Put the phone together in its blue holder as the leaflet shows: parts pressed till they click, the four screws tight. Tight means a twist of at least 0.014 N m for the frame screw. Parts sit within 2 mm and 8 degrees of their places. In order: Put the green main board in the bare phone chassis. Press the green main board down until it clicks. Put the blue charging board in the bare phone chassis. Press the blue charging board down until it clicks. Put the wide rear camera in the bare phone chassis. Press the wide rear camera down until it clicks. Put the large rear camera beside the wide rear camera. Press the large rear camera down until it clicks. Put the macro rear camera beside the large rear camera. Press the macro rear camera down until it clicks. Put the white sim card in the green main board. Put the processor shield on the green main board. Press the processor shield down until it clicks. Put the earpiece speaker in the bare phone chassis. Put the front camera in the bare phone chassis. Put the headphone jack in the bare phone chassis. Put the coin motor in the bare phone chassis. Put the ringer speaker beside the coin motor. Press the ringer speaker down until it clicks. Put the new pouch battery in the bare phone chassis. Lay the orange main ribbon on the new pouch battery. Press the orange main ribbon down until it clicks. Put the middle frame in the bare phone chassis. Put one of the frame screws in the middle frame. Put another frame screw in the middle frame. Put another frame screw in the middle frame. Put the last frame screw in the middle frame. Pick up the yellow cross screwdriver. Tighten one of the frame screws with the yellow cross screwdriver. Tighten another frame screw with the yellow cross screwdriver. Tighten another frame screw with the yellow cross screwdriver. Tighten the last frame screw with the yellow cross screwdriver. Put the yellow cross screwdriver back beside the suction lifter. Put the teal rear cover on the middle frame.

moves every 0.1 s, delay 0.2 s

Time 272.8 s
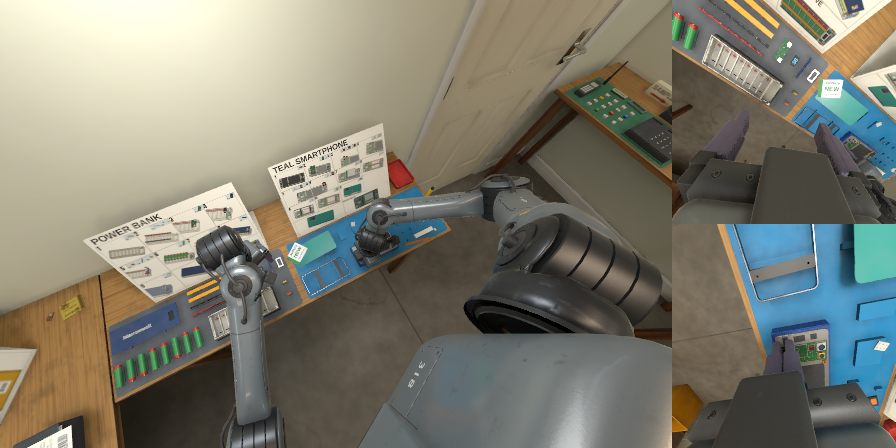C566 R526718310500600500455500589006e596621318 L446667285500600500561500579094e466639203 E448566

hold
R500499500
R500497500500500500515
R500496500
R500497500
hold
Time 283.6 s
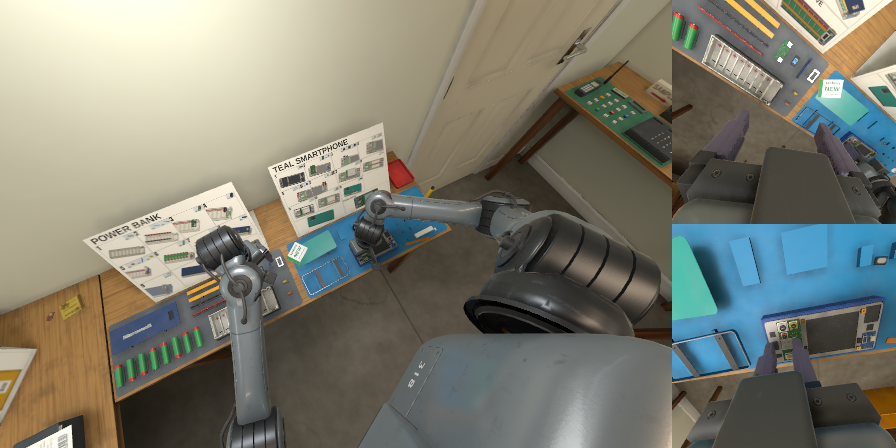C567 R526713319500600500589500546025e598626311 L446666285500600500561500579094e466639203 E448566

R524503550500501500500
R523505550
R522508546
R519511541500500500500
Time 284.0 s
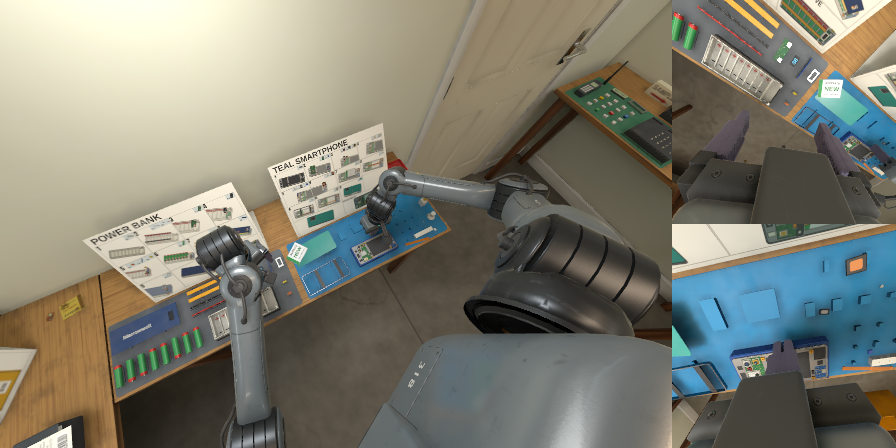C566 R536714341500600500589500545000e601619317 L446666285500600500561500579094e466639203 E448566

R513515528
R507516515
R503511505
hold
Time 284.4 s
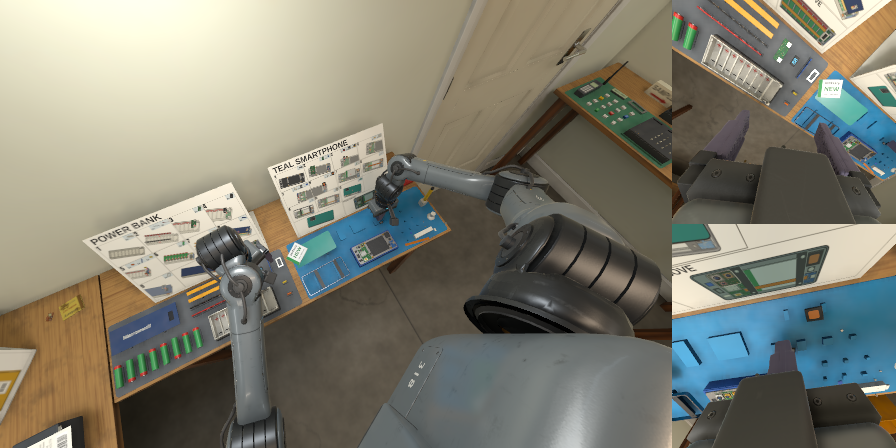C566 R542720354500600500589500545000e599618319 L446666285500600500561500579094e466639203 E448566

hold
hold
hold
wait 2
R500505500
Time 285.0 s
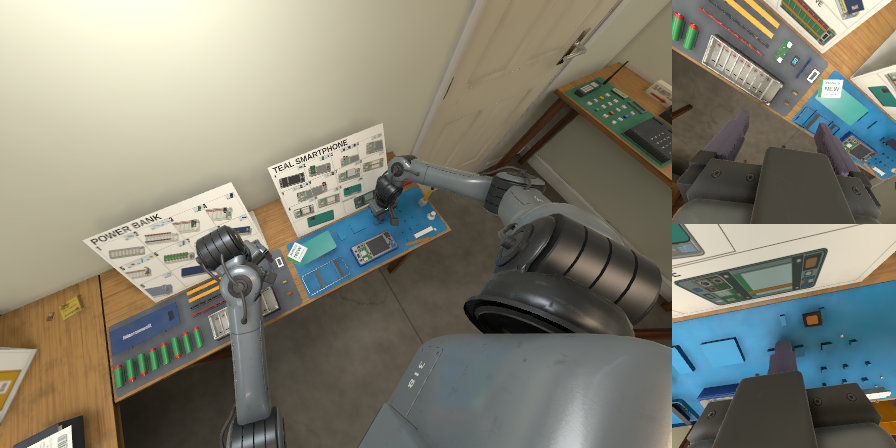C566 R542721354500600500589500546000e599618319 L446666285500600500561500579094e466639203 E448566

R500509500
R499507499
hold
R501500497
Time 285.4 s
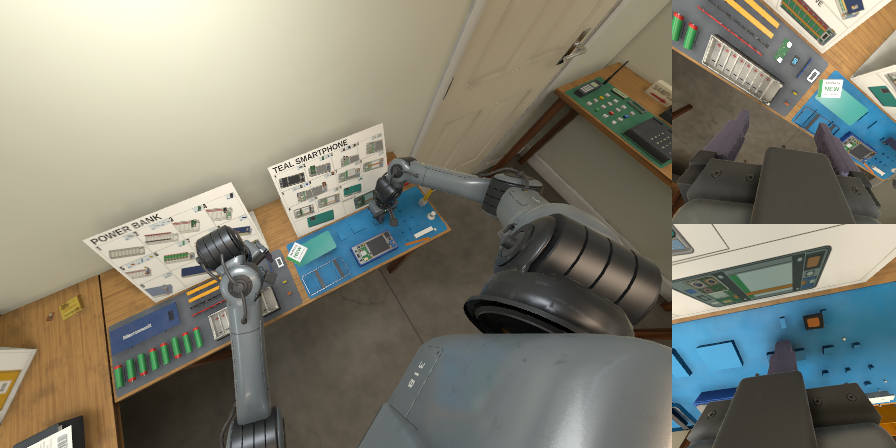C566 R542724354500600500589500545000e598620318 L446666285500600500561500579094e466639203 E448566

R503500494
R504500492
R504499493
R502495497
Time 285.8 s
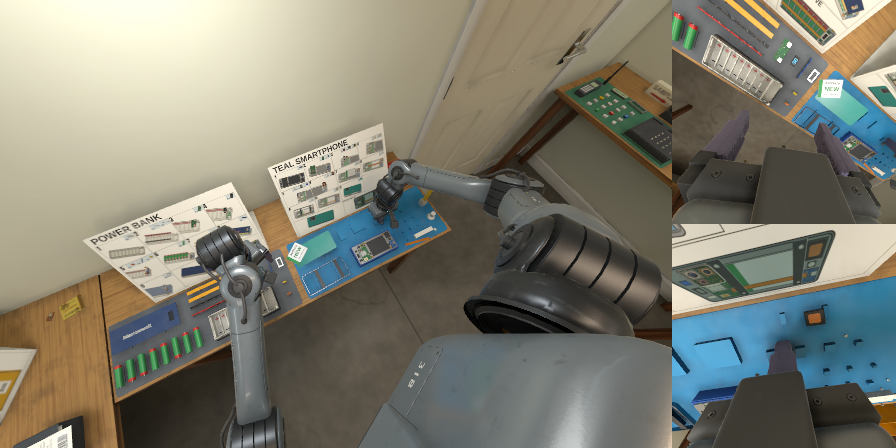C566 R543724352500600500589500545000e600619317 L446666285500600500561500579094e466639203 E448566

R500490501
R499492502
hold
hold
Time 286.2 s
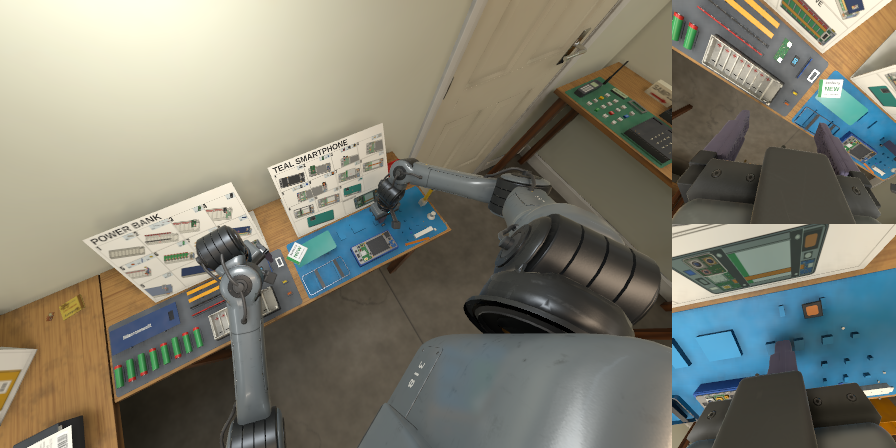C567 R544721352500600500589500545000e601618318 L446666286500600500561500579094e466639203 E448566

hold
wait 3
R501495499500495500520
R501491499500487500500
R502492499500473500500
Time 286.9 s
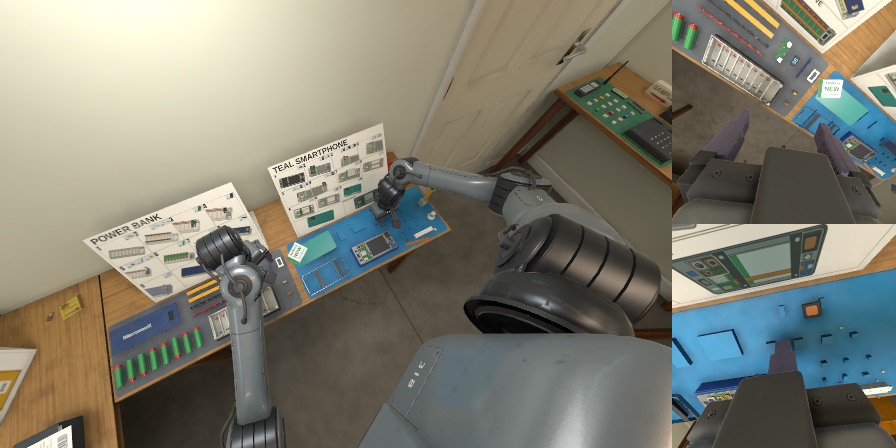C566 R544720351500600500588500548000e602617318 L446666285500600500561500579094e466639203 E448566

R502495498500460500500
R502498497500453500500
R502500497500451500500
R502501497500451500500
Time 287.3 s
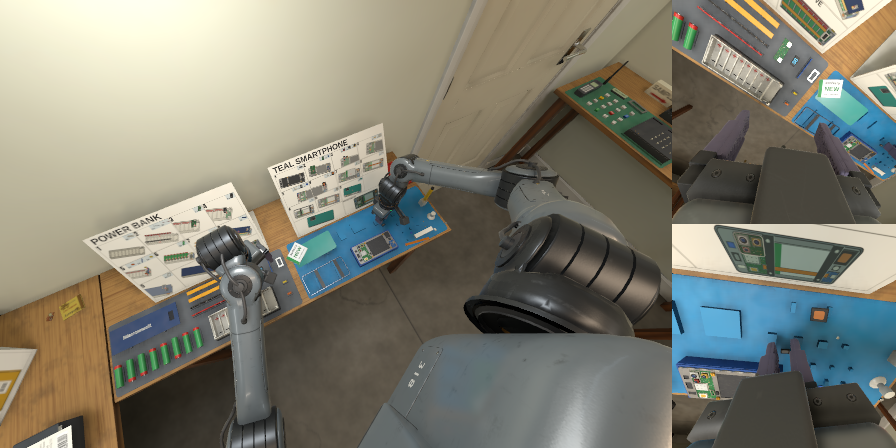C566 R544718350500600500558500582020e603612322 L446666285500600500561500579094e466639203 E448566

R503501497500450500500
R502500497500450500500
R502500497500450500500
R502501496500451500500
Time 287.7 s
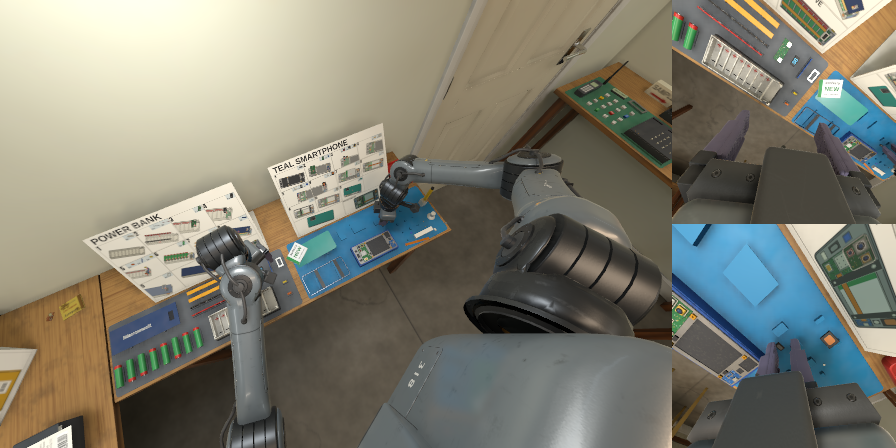C566 R545718349500600500485500599020e603607325 L446666285500600500561500579094e466639203 E448566

R503501497500451500500
R503500497500450500500
R502500497500450500500
R502501497500450500500
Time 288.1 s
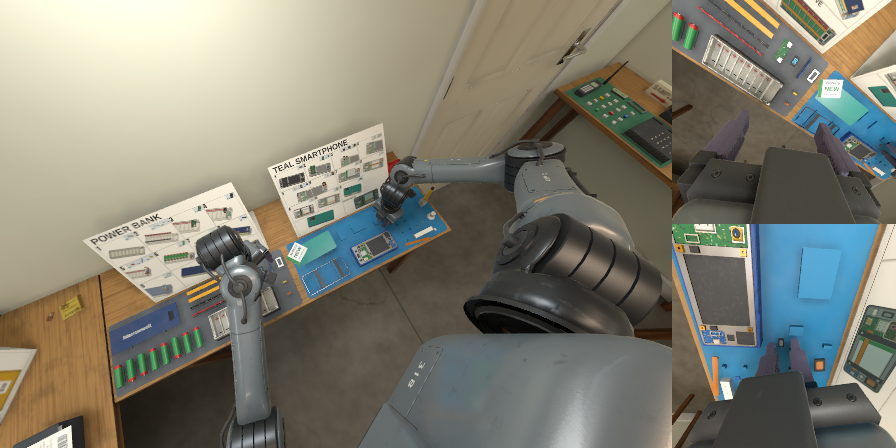C566 R547718347500600500422500562020e603603328 L446666285500600500561500579094e466639203 E448566

R503501497500451500500
R503500497500452500500
R502501497500455500500
R501504498500467500500
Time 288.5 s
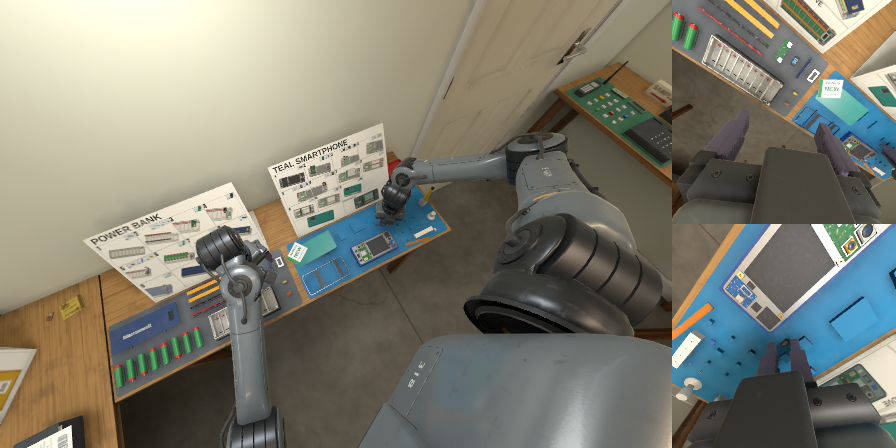C567 R548718346500600500400500491020e602600330 L446666285500600500561500579094e466639203 E448566

R501507498500479500500
R500505499500490500500
hold
hold
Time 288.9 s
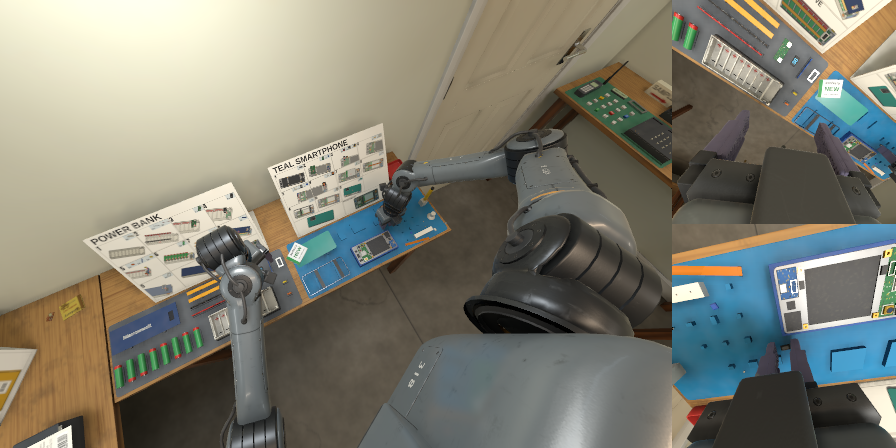C566 R548720345500600500414500449020e601601330 L446666285500600500561500579094e466639203 E448566

hold
hold
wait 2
R500506500
R500511499
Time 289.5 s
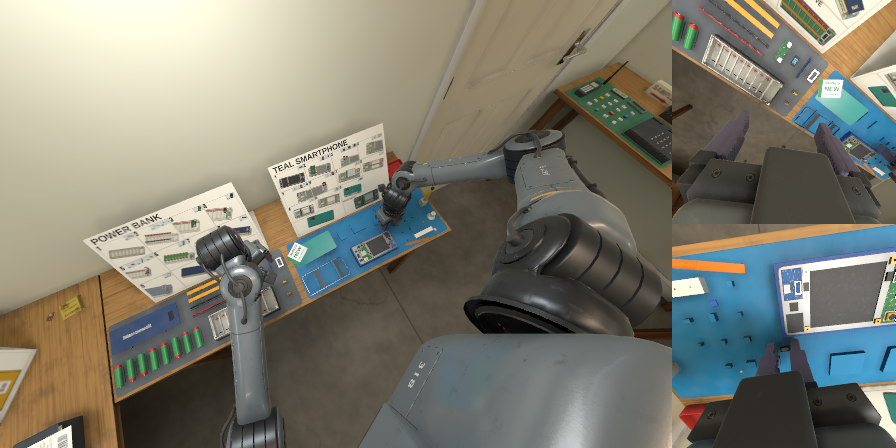C566 R548720345500600500414500449020e601601330 L446666285500600500561500579094e466639203 E448566

R500508498
hold
hold
R500500501500500500491
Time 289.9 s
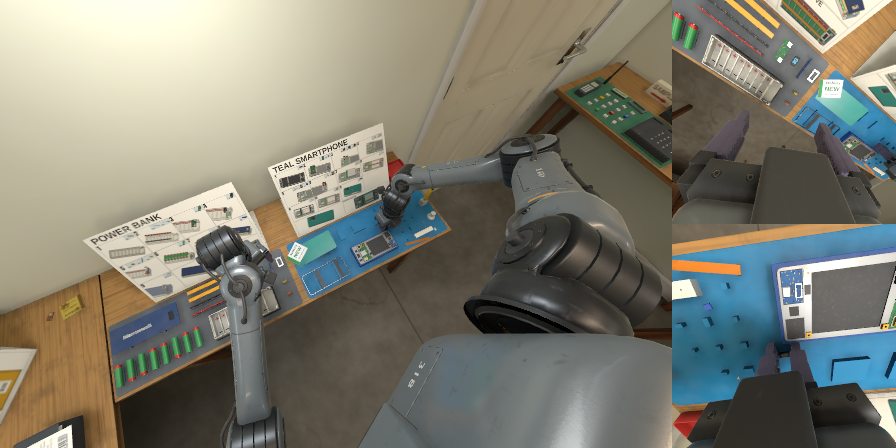C567 R548724345500600500414500449020e601603329 L446666285500600500561500579094e466639203 E448566

hold
hold
hold
hold
hold
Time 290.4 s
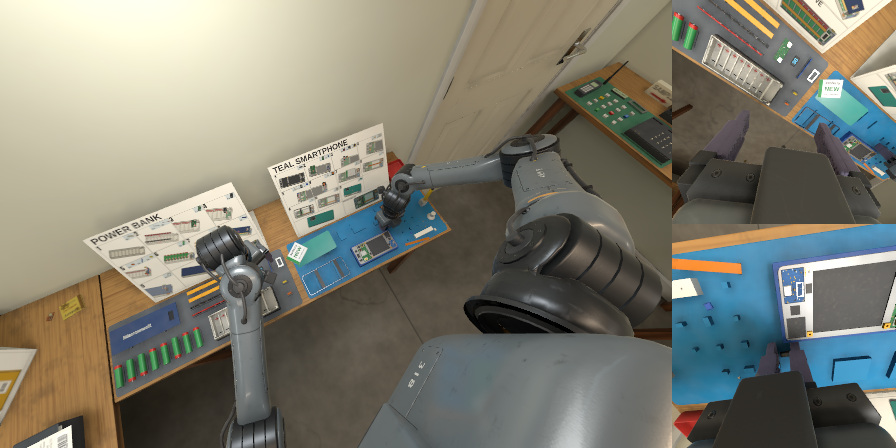C567 R548724345500600500414500449014e600603329 L446666285500600500561500579094e466639203 E448566

R500500500500500500496
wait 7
R499491499500501500500
R497482497500504500500
R493476492500513500500
R487475485499522500500
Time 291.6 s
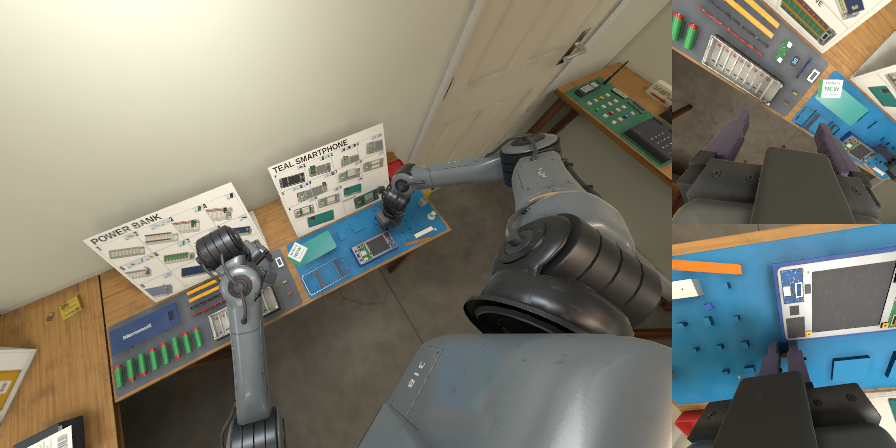C567 R548720345500600500413500451014e602600330 L446666285500600500561500579094e466639203 E448566

R482480479499529500500
R479487476500533500500
R478492475500536500500
R477495474500538500500
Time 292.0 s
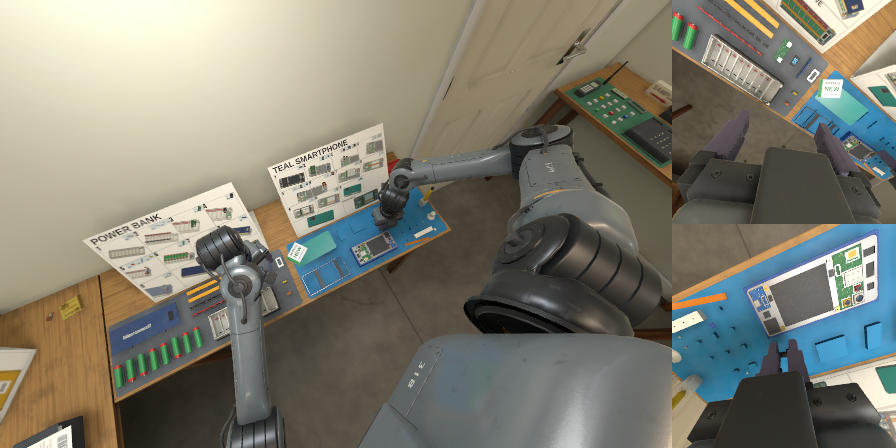C566 R542711338500600500401500484014e602599330 L446666285500600500561500579094e466639203 E448566

R476497474500539500500
R476498473500539500500
R477499474500538500500
R477501475500537500500
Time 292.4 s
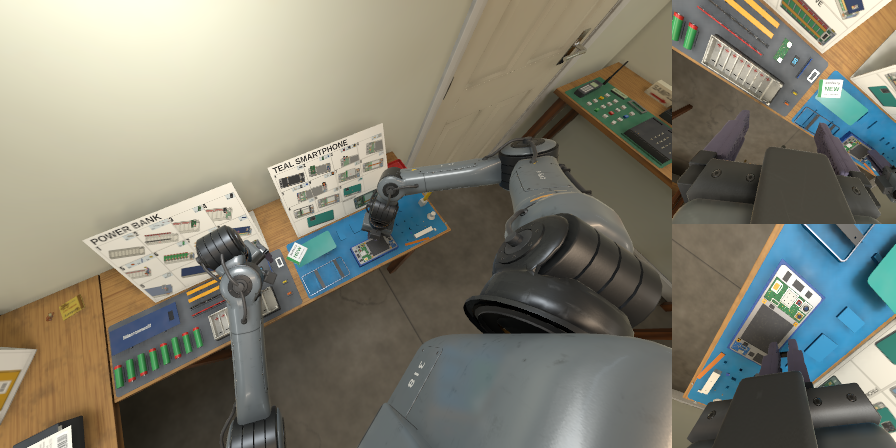C566 R531709326500600500409500540014e598608327 L446666285500600500561500579094e466639203 E448566

R479506477499534500500
R482511480499530500500
R488514486500521500500
R494515492500511500500
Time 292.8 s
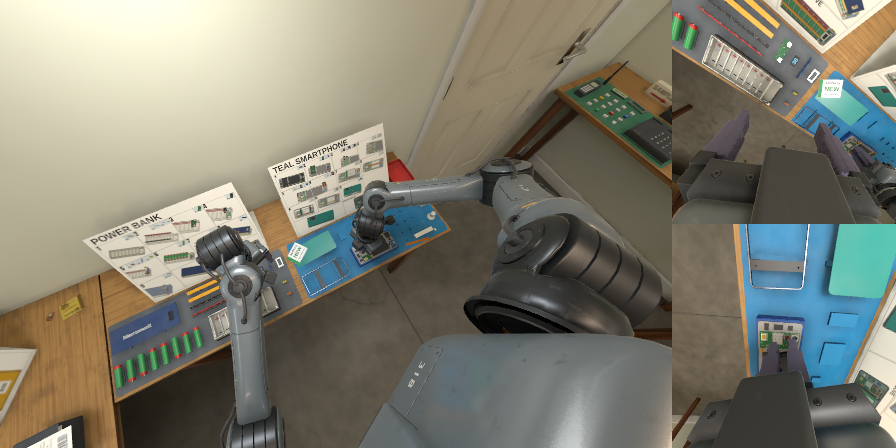C566 R521711315500600499447500585014e592619322 L446666285500600500561500579094e466639203 E448566

R498509497500504500500
R500503500
hold
hold
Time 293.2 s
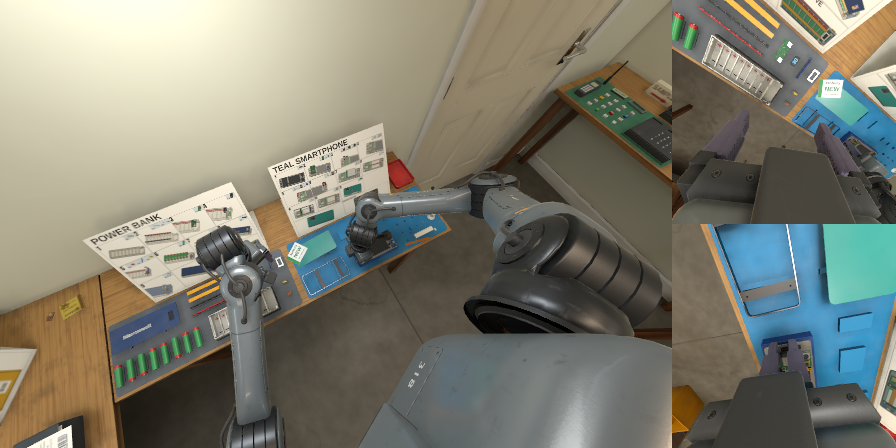C567 R519715313500600500455500590014e590622320 L446666285500600500561500579094e466639203 E448566

hold
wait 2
R499504500
R499508500
hold
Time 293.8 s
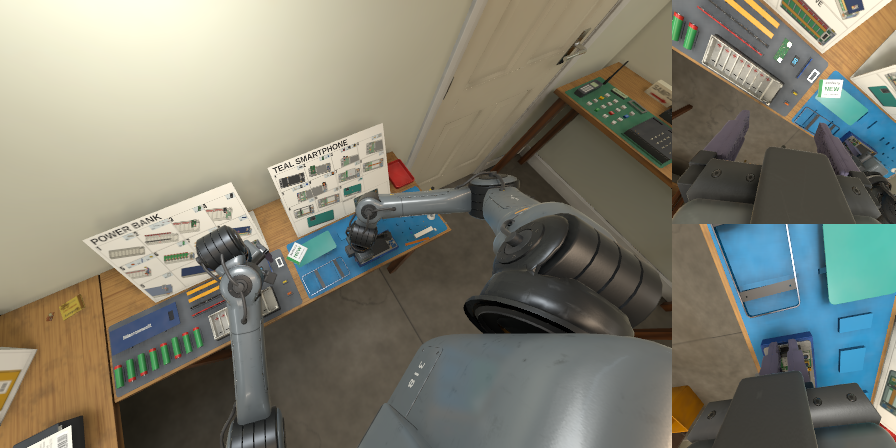C566 R519716313500600500455500589014e590622320 L446666285500600500561500579094e466639203 E448566

R500502500500500500510
R501500500500500500506
R500500500
hold
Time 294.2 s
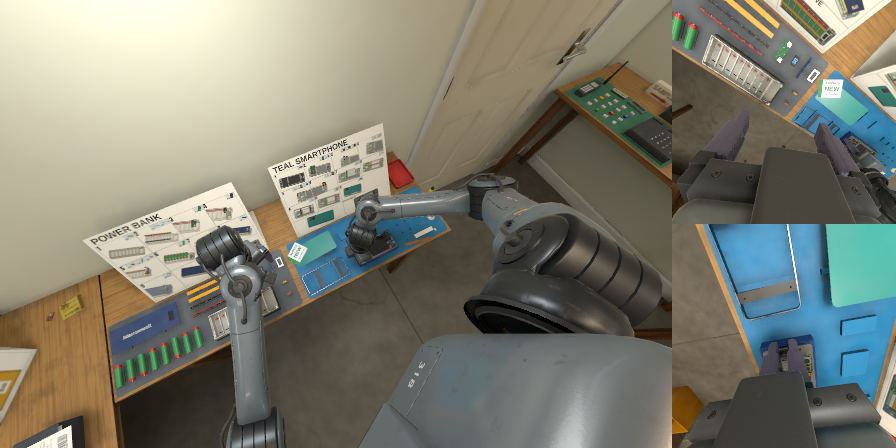C567 R519718312500600500455500589014e590623319 L446666285500600500561500579094e466639203 E448566

hold
hold
hold
hold
hold
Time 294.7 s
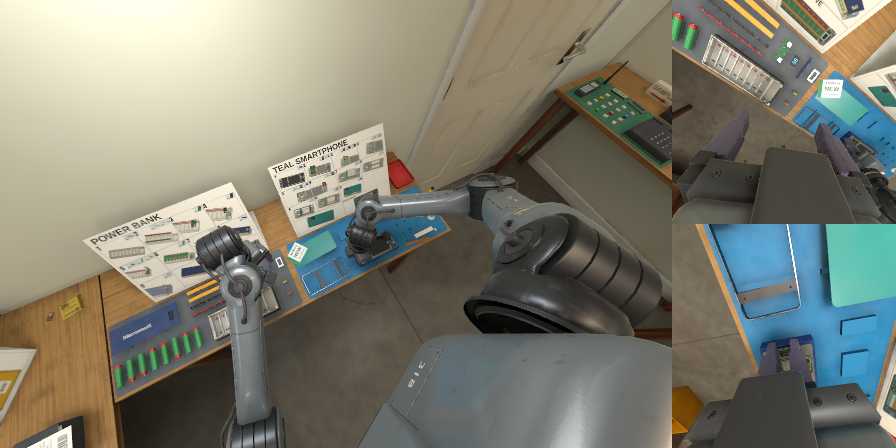C566 R519718312500600500455500589020e590623319 L446666285500600500561500579094e466639203 E448566

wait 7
R501493501500499500500
R504486502500495500480
R511486506500483500500
R519489509500471500500
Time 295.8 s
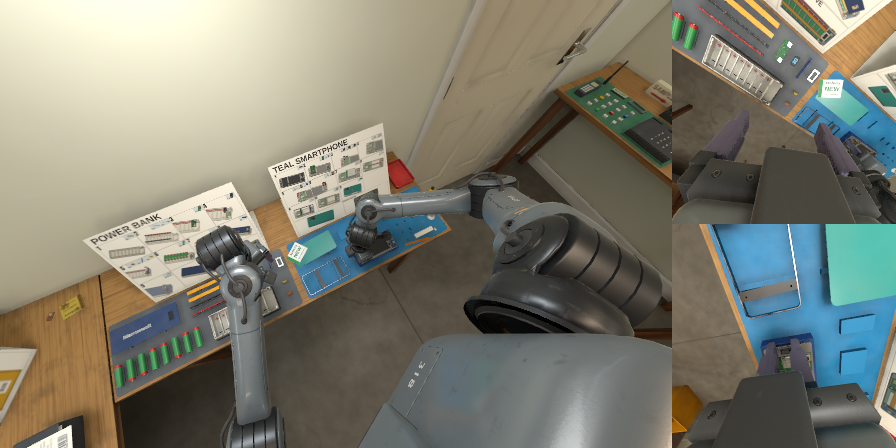C567 R520714313500600500449500586020e591621321 L446666285500600500561500579094e466639203 E448566

R524494511500464500500
R526498512500461500500
R527501512500459500500
R527502513500458500500
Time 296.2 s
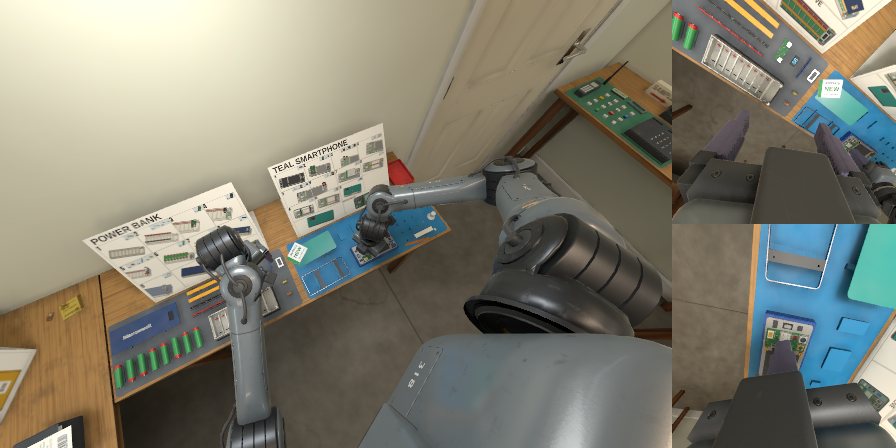C566 R531712318500600500411500546000e597611325 L446666285500600500561500579094e466639203 E448566

R527502513500458500500
R527501513500458500500
R527501512500458500500
R527502512500458500500
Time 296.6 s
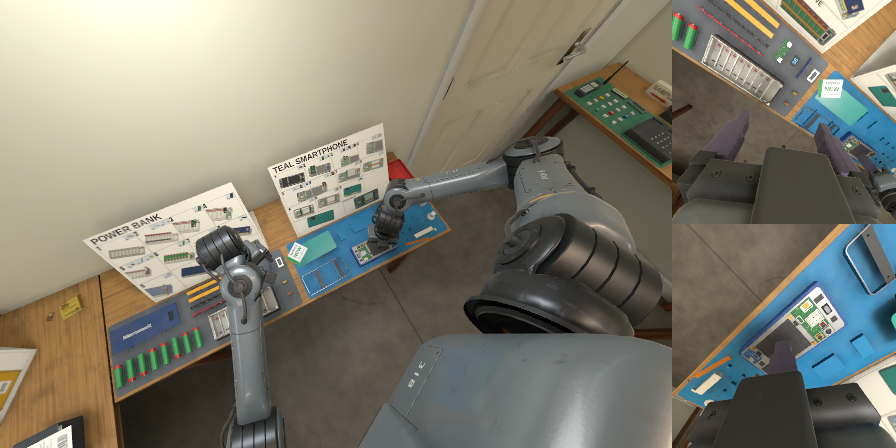C566 R541712323500600500400500492000e603601329 L446666285500600500561500579094e466639203 E448566

R527502513500459501500
R527501513500459501500
R528501513500458500500
R527502513500458500500
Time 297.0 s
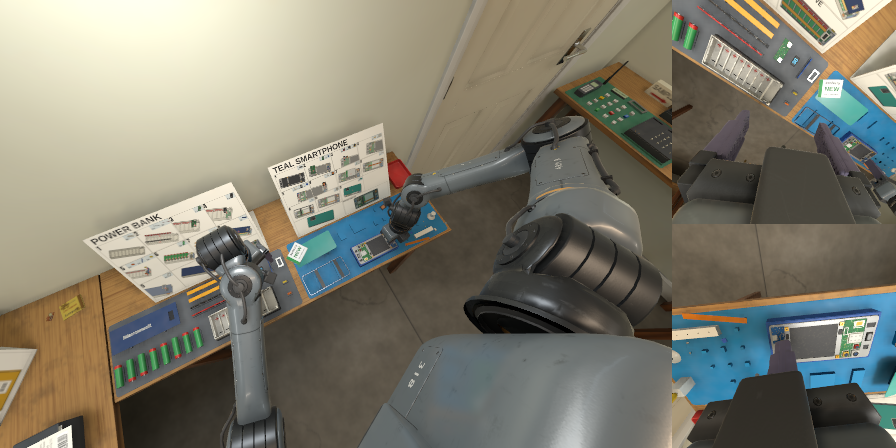C567 R555713330500600500430500429000e608591331 L446666285500600500561500579094e466639203 E448566

R527502513500458500500
R527502513500458500500
R527502513500459500500
R526503512500460500500
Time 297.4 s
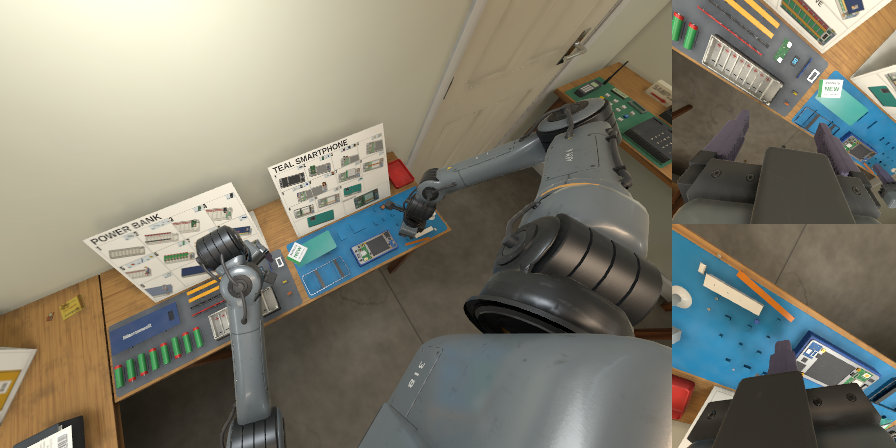C567 R567714335500600500486500401000e610583331 L446666285500600500561500579094e466639203 E448566

R524506511500462500500
R522510510500466500500
R515513507500477500500
R507514503500488500500
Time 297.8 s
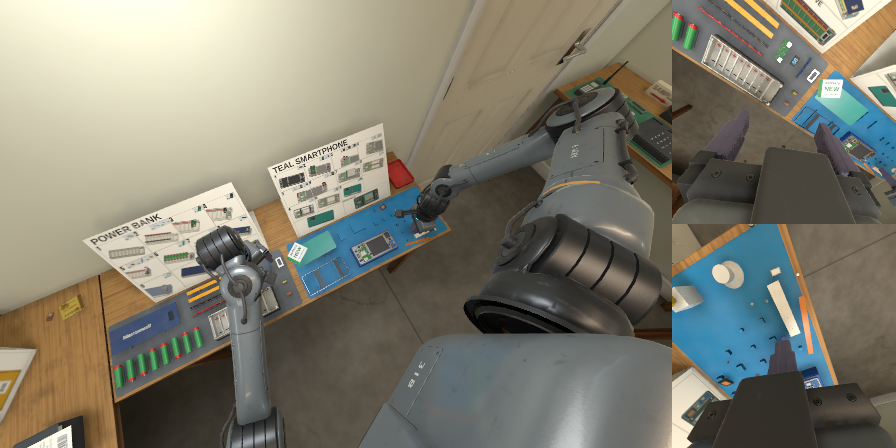C566 R577717340500600500539500408000e611580331 L446666285500600500561500579094e466639203 E448566

R503509501500495500500
R501503500
hold
hold
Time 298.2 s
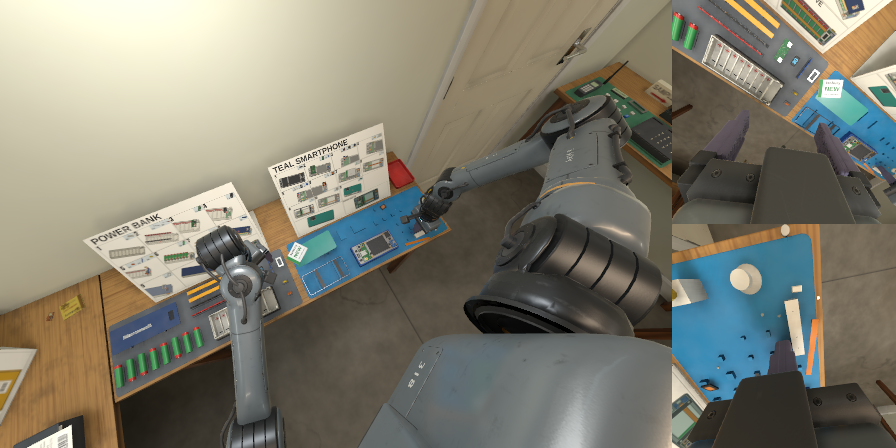C567 R578721341500600500545500411000e611583331 L446666285500600500561500579094e466639203 E448566

hold
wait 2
R500506500
R500511500
R500508500
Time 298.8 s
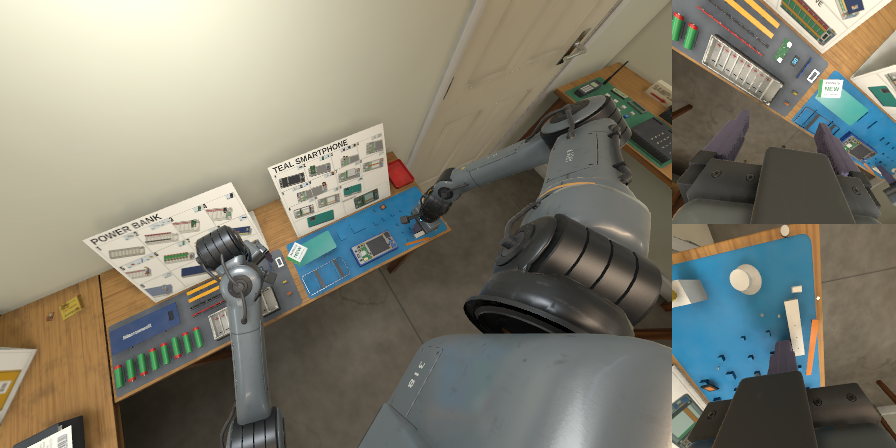C566 R578722341500600500545500411000e610584331 L446666285500600500561500579094e466639203 E448566

R500502500
R497500499
R494500497
R492500496
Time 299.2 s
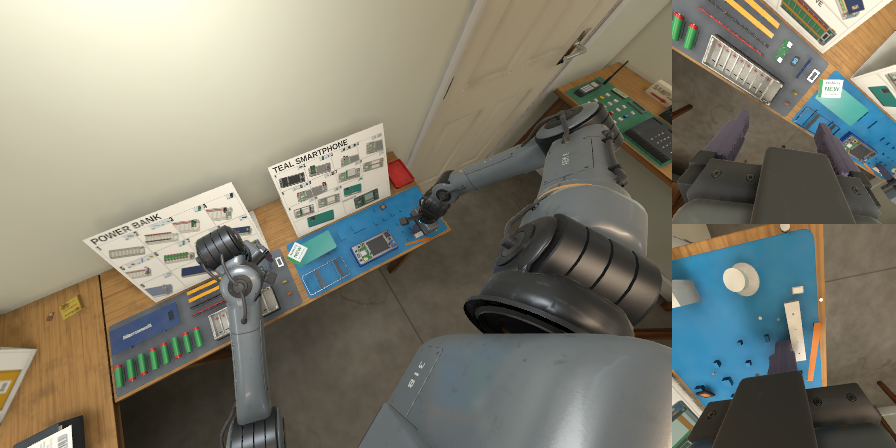C567 R578724340500600500545500411000e610586330 L446666286500600500561500579094e466639203 E448566

R492500497
R492500497
R492500496
R492500495
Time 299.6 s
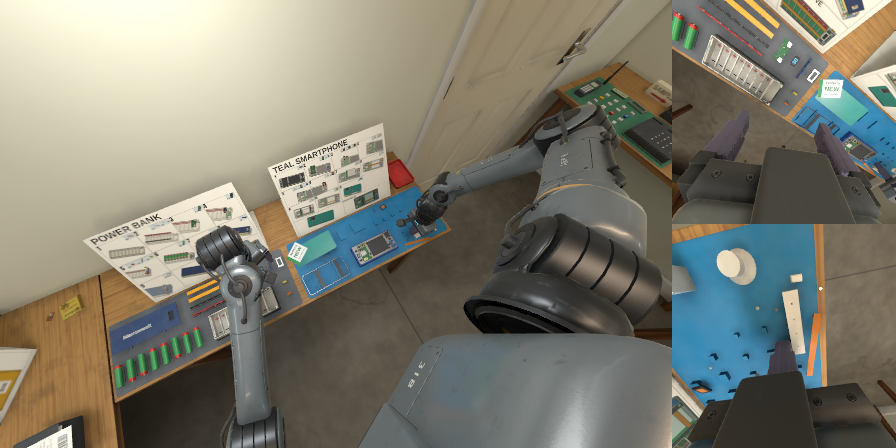C567 R575724339500600500545500411000e610588330 L446666285500600500561500579094e466639203 E448566

R492500496
R492500496
R493500496
R493500496
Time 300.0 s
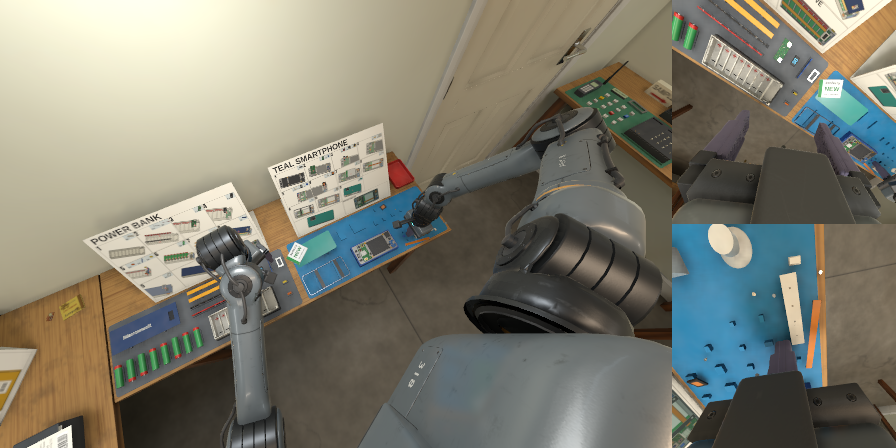C566 R571724337500600500545500411000e609589330 L446666285500600500561500579094e466639203 E448566

R494499497
R497494499
R500490500
R501492501
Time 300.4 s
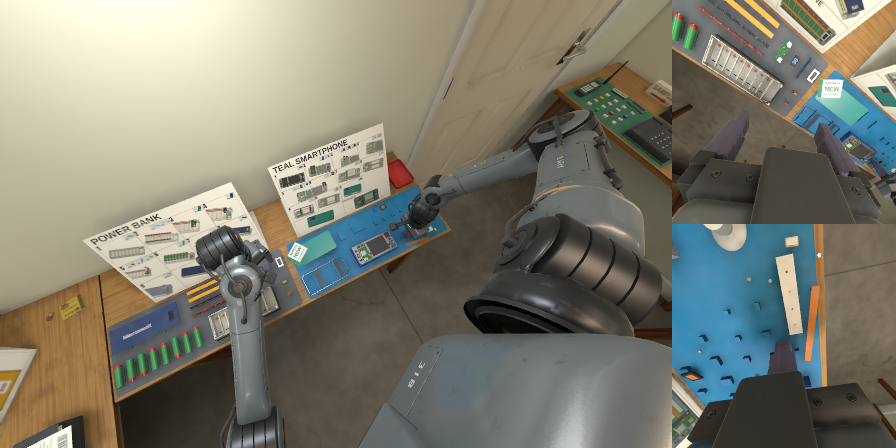C566 R568723335500600500545500411000e609589330 L446666285500600500561500579094e466639203 E448566

hold
hold
hold
hold
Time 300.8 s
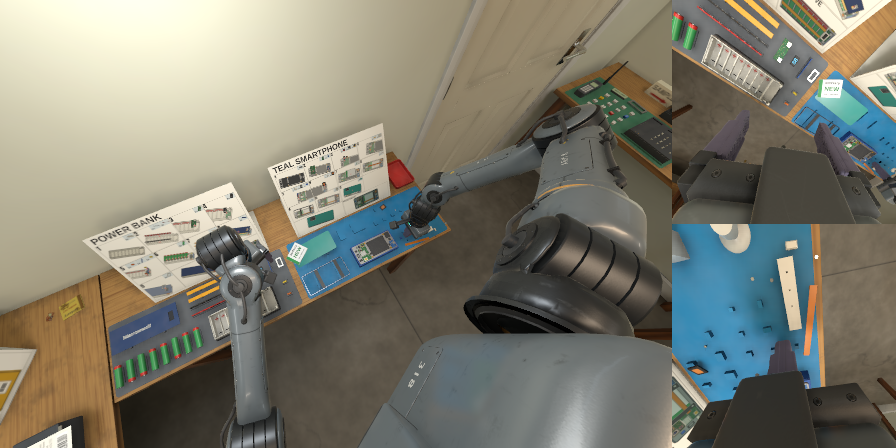C566 R569721336500600500545500411000e609587330 L446666285500600500561500579094e466639203 E448566

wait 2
R502495501500500500510
R504492502
R505493504
R505496503
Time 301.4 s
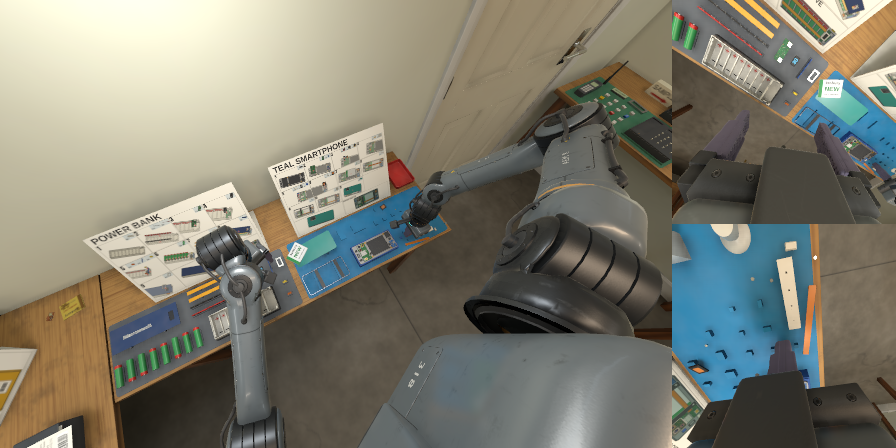C567 R570718336500600500545500411000e610585331 L446666285500600500561500579094e466639203 E448566

hold
R502500501
hold
R500500500
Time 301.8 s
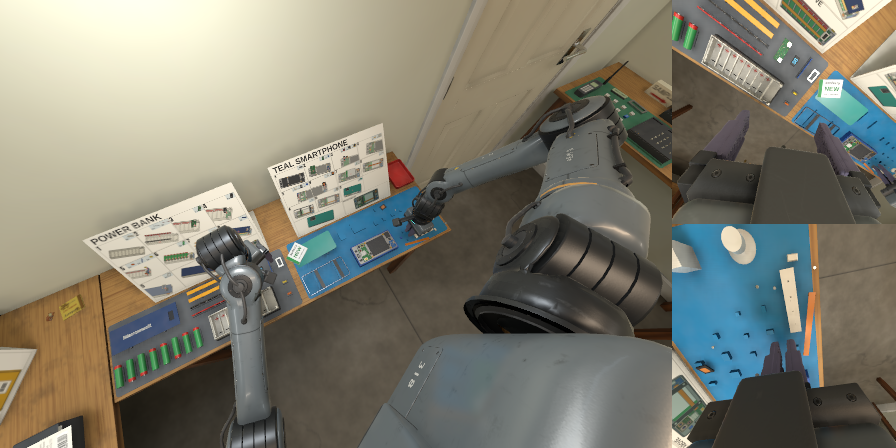C566 R571718337500600500545500411010e610584331 L446666285500600500561500579094e466639203 E448566

hold
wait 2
R499495500500505500503
R499491499500512500500
R498493499500525500500
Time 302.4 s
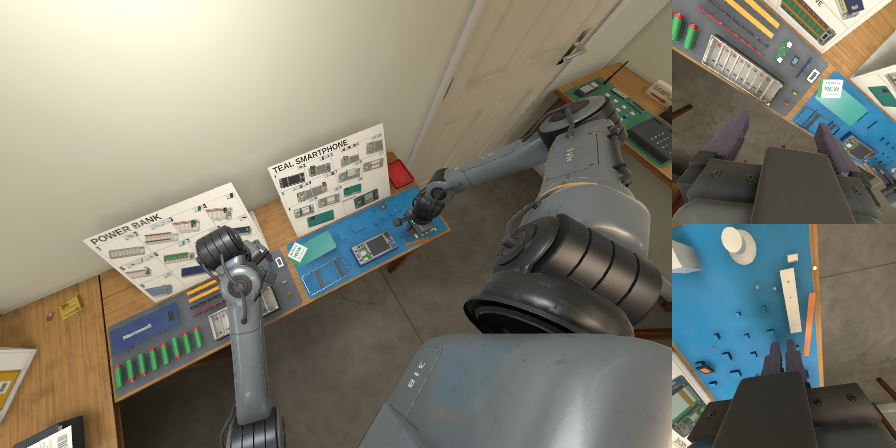C566 R571717337500600500542500409010e610583331 L446666285500600500561500579094e466639203 E448566

R496498498500538500500
R495500497500545500500
R495501497500547500500
R495502497500548500500
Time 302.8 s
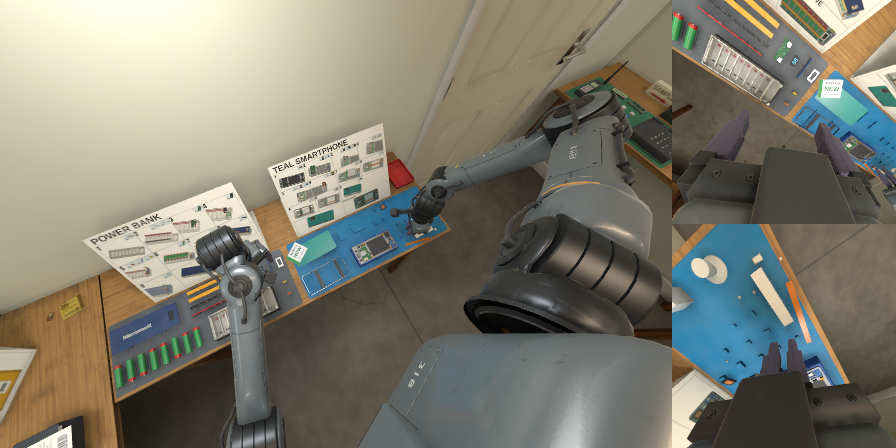C566 R569715336500600500492500400013e610582331 L446666285500600500561500579094e466639203 E448566

R495502497500548500500
R495502497500548500500
R495502498500548500500
R495502498500548500500
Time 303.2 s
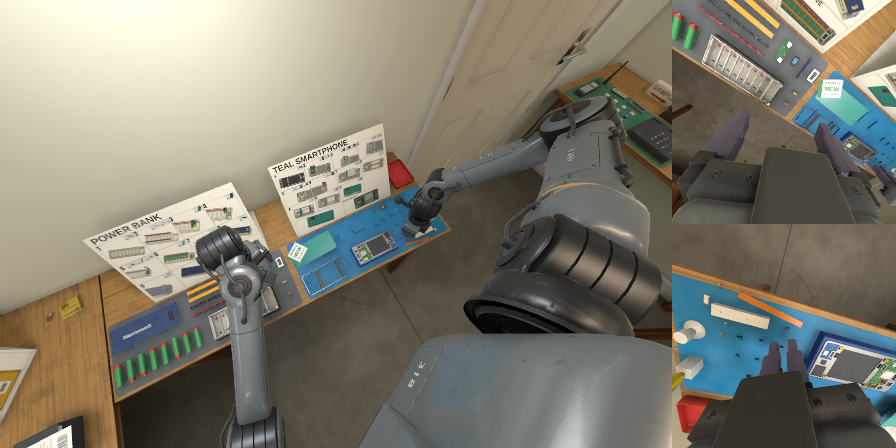C566 R567716335500600500421500438013e610584331 L446666285500600500561500579094e466639203 E448566

R494502497500548500500
R495502497500548500500
R495502497500548500500
R495502498500547500500
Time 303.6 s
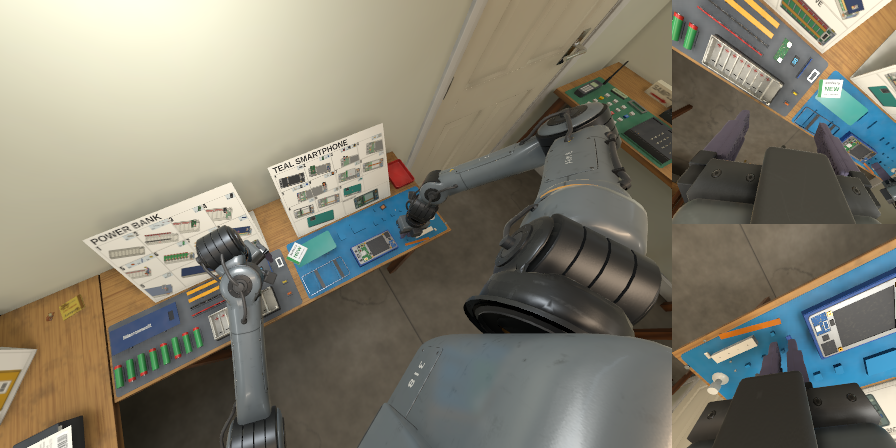C566 R564717334500600500400500507013e610587330 L446666285500600500561500579094e466639203 E448566

R495502497500547500500
R495503497500547500500
R496503498500543500500
R497505499500531500500
